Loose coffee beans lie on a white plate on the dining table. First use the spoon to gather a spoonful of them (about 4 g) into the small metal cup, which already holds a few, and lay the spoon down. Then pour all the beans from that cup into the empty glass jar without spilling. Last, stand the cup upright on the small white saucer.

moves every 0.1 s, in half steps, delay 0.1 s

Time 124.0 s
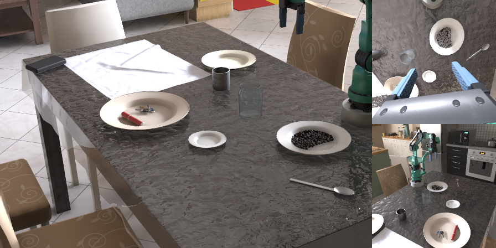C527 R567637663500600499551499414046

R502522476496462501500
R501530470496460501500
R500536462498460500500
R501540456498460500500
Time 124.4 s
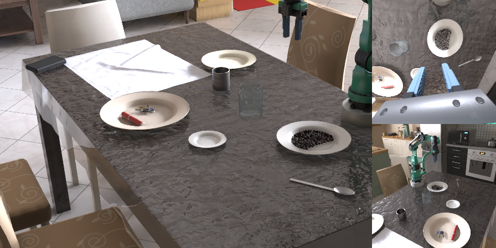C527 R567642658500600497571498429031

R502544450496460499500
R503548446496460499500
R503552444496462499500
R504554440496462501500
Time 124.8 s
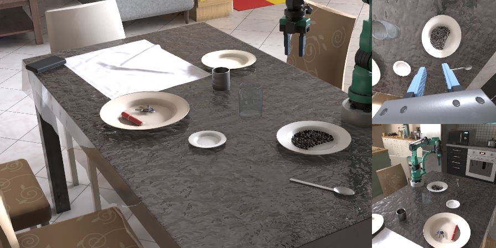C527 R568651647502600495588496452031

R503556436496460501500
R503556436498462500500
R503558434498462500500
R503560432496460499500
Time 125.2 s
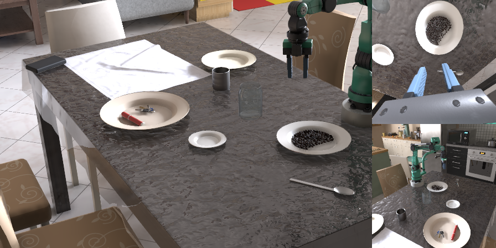C527 R569665632503600494598496482031

R501560433496460501500
R501562431496460501500
R503560434496462499500
R503560434496462499500
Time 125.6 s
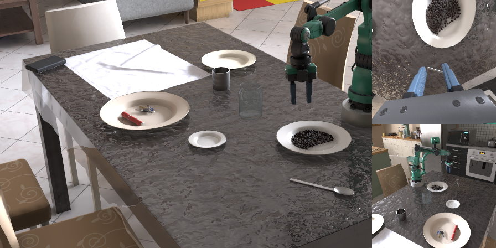C527 R569676620505600493600496508031

R503560436496462499500
R504558438496462501500
R504558442496460501500
R503558444496460499500
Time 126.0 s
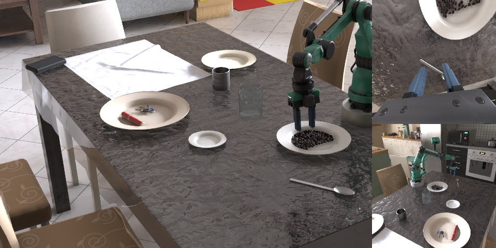C527 R570689607507599492594497535031

R501556445498460500500
R502552452498462502500
R503550458496460501500
R502546464496462499500
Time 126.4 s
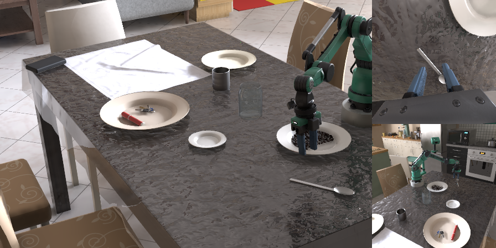C527 R570700596509599492580498560031

R501542470496462499500
R502540476496460499500
R501530484498466500500
R499522492498472502500
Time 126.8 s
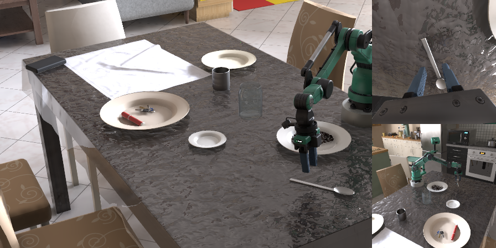C527 R571710590512599493558499582031

R498512498498482502500
R500506500
hold
hold
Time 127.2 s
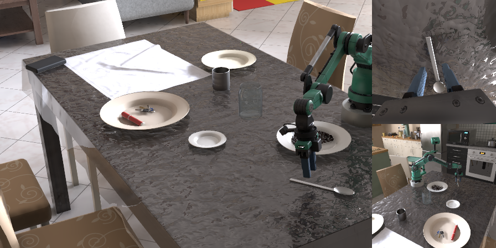C527 R571711589512599493551500586031

R500502500
R498520500
R496538499500498500500
R498538500
R500532502
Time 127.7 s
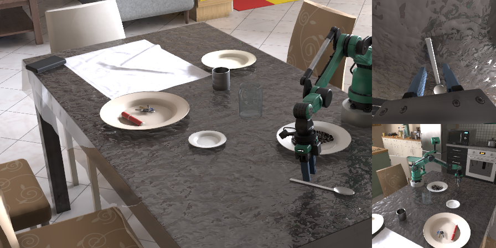C527 R570715589512599493551500586031

R500518500
R498510500
hold
hold
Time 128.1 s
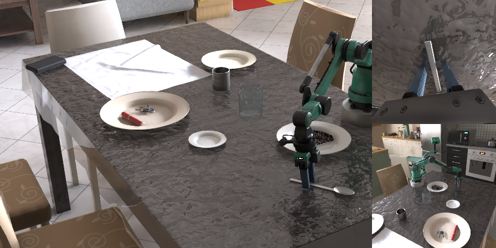C527 R570720589512599493550500586031

R500502500500500500469
hold
hold
hold
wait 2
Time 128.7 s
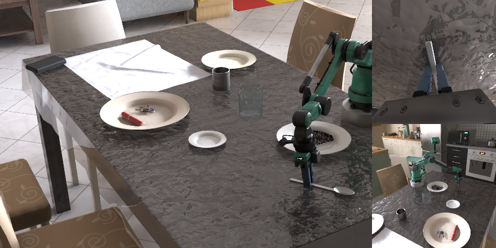C527 R570720589512599493550500586010

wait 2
R500486500
R501468504500502500500
R504444513502516498500
R506430523505530497500
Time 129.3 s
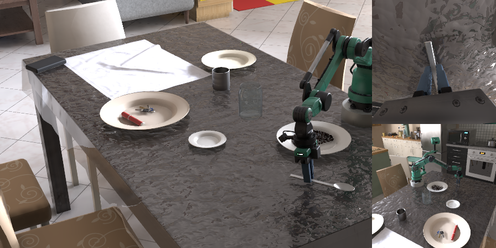C527 R571714591512599493554499584010

R512424537505538497500
R515430543505538497500
R513446543505540497500
R510464534505542497500
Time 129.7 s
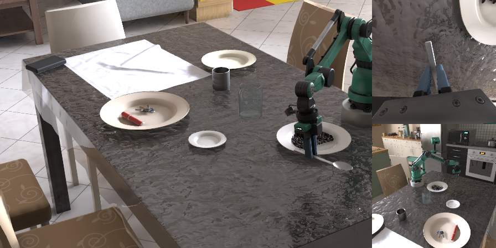C527 R573700598512599493575496566010

R507482519507554497500
R503494507509568495500
R500500500511586494500
R498502500512598492500
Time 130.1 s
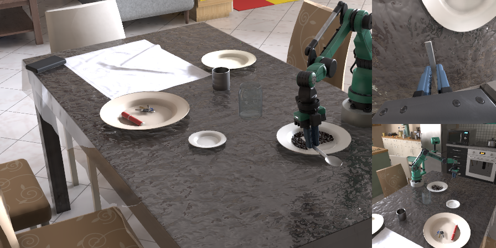C527 R574697601512599493594491533010

R500500500513610492500
R500500500513612492500
R500500500513614492500
R500500500513614492500
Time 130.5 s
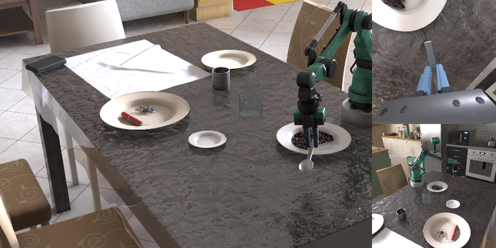C527 R574697601512599493589486457010

R500500500513616492500
R500500500513614492500
R500500500512614492500
R500500500512612492500
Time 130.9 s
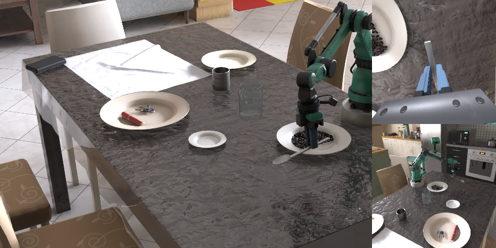C527 R574698601512599493529490405010

R500500500513612492500
R500500500513606492500
R500500500511596494500
R502498502509580493500
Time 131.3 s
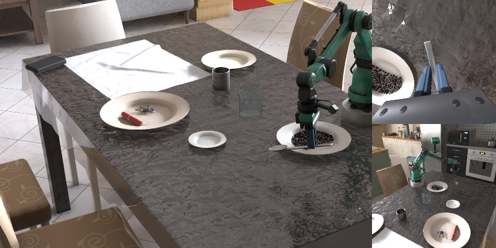C527 R574698601512599493446500416010

R504496511508560489500
R509496522505544483500
R512496526504534478500
R512498526502532478500
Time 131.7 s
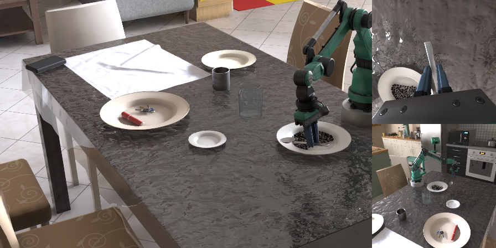C527 R575697604518598492422509438010

R510498524501532480500
R510500522503532480500
R511500520503532480500
R509502520504534478500
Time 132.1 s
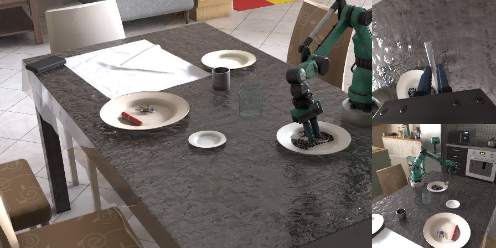C527 R578697609532594487412524460010

R507502517502534478500
R508502515502534478500
R508504513503532480500
R508506513503532480500
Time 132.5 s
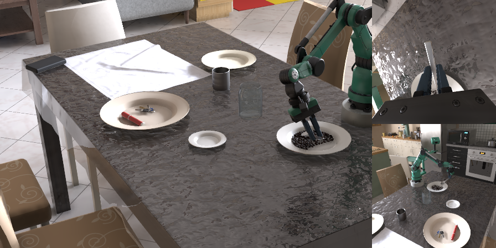C527 R579697612541589480409537480010

R508506513503532480500
R506508511501532480500
R504510511502532478500
R505512509503532480500
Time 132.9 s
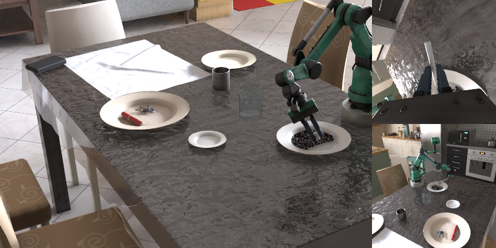C527 R581699615549582470415552504010

R503510505503526482500
R502508500502520488500
R500506500501512492500
hold
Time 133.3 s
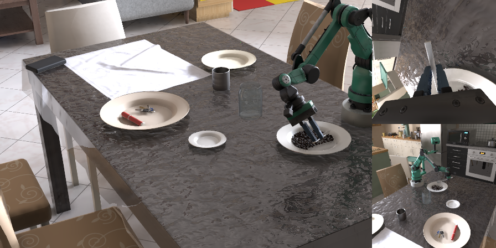C527 R581701616551578464422559517010

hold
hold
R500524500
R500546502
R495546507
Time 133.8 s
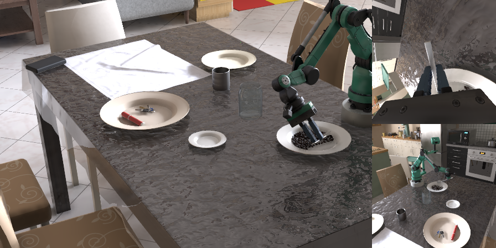C527 R581703616552578464422560518010

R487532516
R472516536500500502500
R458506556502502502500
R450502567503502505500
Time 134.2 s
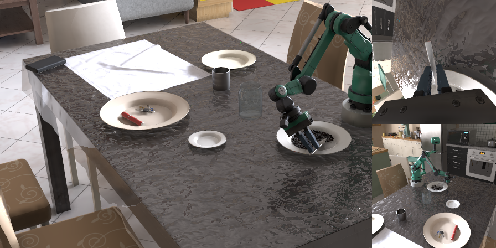C527 R577710621551578463422560518000

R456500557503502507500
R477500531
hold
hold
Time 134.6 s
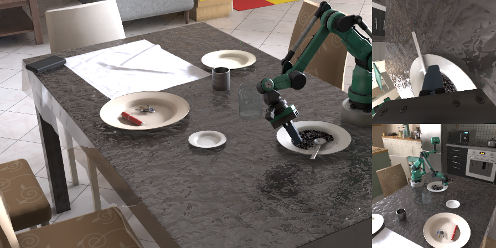C527 R570710630548580464420557520000

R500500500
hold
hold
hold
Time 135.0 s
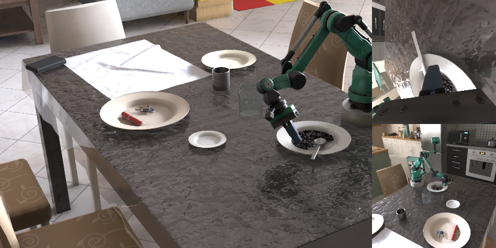C527 R570710630548580464420557520000

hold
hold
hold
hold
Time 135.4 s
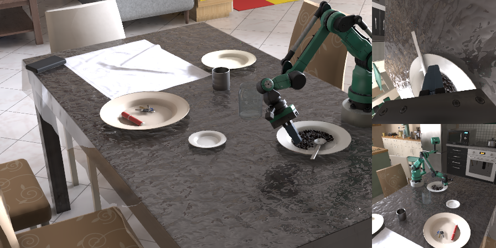C527 R570710630548580464420557520000

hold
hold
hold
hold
